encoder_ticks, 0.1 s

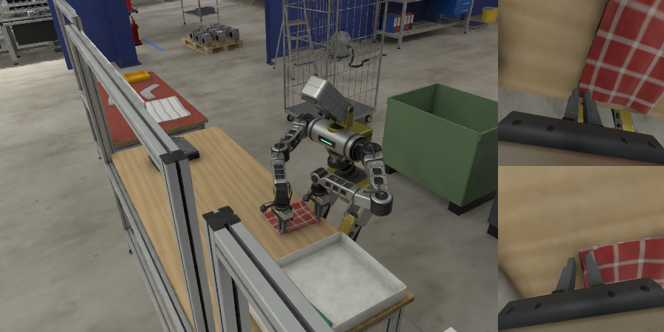R joints 84 -21 -91 36 -94 86 63, 491 134 832, 0 0 -100, -10 -99 0, 20. L joints 75 52 -82 134 -100 93 -105, 306 164 845, 0 0 -100, -10 -99 0, 9. Torso joints 337. Base. Camera 1315 1222 1977, -45 -73 -51, -83 55 -6
3002,1810,1014,2459,973,3028,2768,20,2898,2643,1110,3572,914,3107,852,9,337,0,0,2048

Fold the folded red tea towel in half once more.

3000,1805,1013,2452,973,3026,2765,20,2893,2643,1106,3570,905,3102,851,10,337,0,0,2048
